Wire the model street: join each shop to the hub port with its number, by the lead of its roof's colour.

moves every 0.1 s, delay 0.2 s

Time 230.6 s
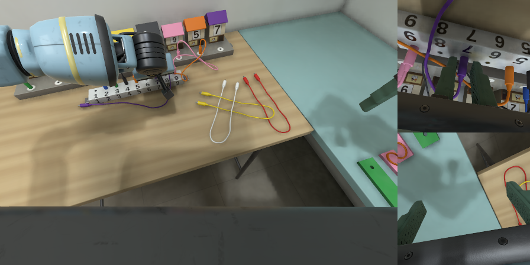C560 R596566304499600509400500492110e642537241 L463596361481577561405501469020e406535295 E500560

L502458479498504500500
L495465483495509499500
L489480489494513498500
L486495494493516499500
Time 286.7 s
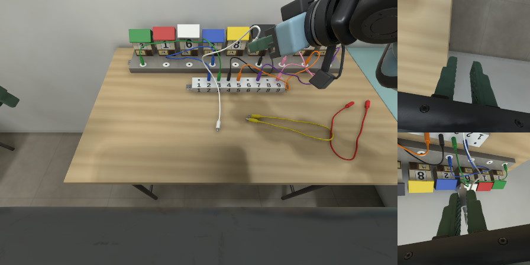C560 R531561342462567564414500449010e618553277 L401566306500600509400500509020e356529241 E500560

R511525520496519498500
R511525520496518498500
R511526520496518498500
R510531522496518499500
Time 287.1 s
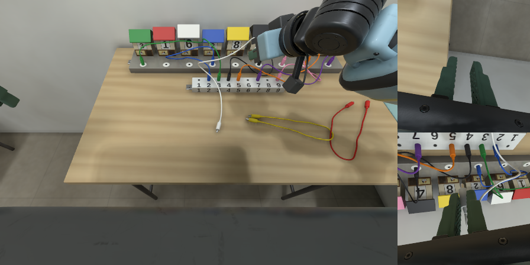C560 R535571350480572567404500471010e612556281 L401566306500600509400500509020e356529241 E500560

R510534522496517499500
R507534518497512499500e487510505
R504531513499506500500e492509502
R502518507
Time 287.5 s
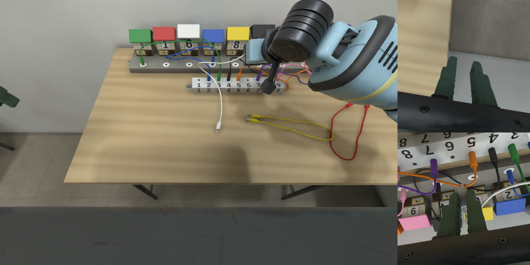C560 R539585359498576565400500497010e604561285 L401566306500600509400500509020e356529241 E500560

R500506502500500500500
hold
hold
hold
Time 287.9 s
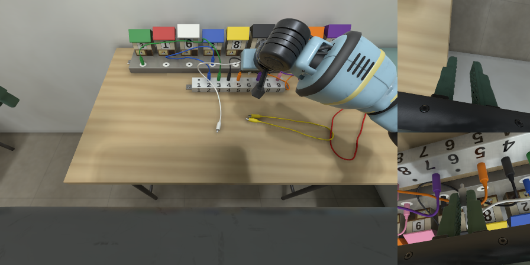C560 R540591362500577564400500500010e603563285 L401566306500600509400500509020e356529241 E500560

R501502499
R502506498
R502509498
R501510499
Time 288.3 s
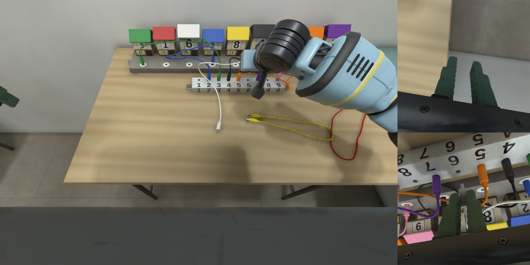C560 R540592361500577564400500500010e604563284 L401566306500600509400500509020e356529241 E500560

R500509499
R500508500
R500508500
R500507500
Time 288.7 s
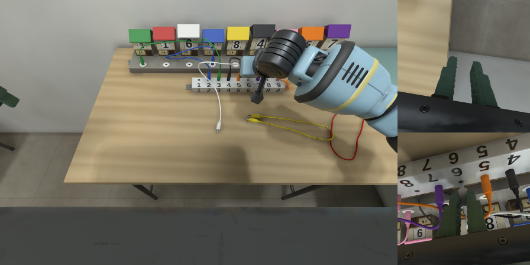C560 R540596361500577564400500500010e604565283 L401566306500600509400500509020e356529241 E500560

hold
R500505500
hold
hold
R500509500
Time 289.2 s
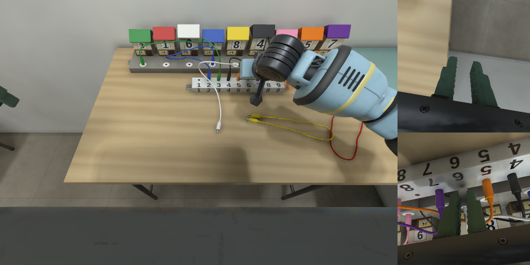C560 R540597361500576565400500500010e604566283 L401566306500600509400500509020e356529241 E500560

R500513499
R500517499
R500520499
R500520500
R500515499
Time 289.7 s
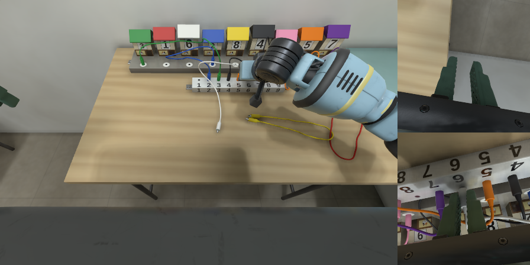C560 R540599362500575566400500500010e604568283 L401566306500600509400500509020e356530241 E500560

R500511499
R500506499
R500501499
R499497499
